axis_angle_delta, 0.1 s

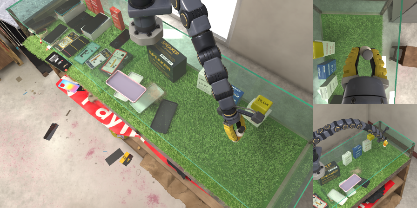R 569 285 1132, 40 34 -85, 64 -77 -1, 21. Camera 830 63 1852, -47 -4 -88, 5 100 -8

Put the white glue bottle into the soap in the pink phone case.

position: 0.1 0.0 0.4; rotation: -0.39 0.84 -0.39 0.1; gripper: 0.7
